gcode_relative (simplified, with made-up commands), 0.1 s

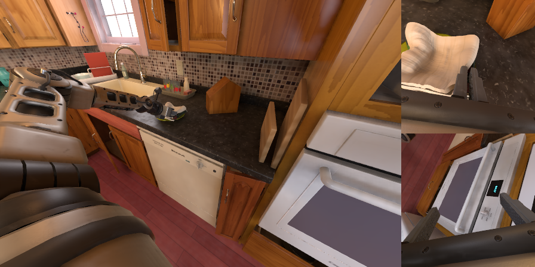R 341 -515 1230, 34 62 -71, 42 57 71, 110. L 535 594 970, 83 10 -56, 11 -99 -1, 5. Head 39 36. Camera 108 55 1320, 63 51 -59, 63 -78 0

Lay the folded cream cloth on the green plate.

T2 G91 G1 X1.3 Y-3.8 Z0.6 A0.0 B0.0 C0.0 S4.2
